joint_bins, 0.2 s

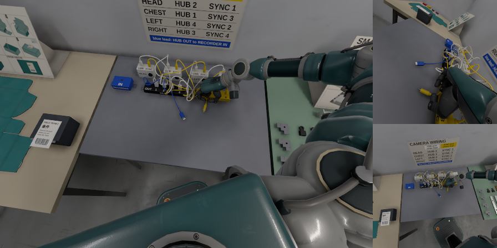R joints 73 67 -111 96 119 -27 -52, 460 -233 46, -9 7 -99, 56 83 1, 8, tips 18 31 107, 18 64 108, 6 43 74, -10 40 66, -22 39 60. Torso joints 776. Base. Head -18 65. Camera 110 -24 674, 39 -13 -91, -31 -95 0

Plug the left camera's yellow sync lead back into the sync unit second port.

119 123 131 122 133 131 123 21 128 128 128 128 128 128 128 128 128 128 128 128 128 128 128 128 128 128 128 128 128
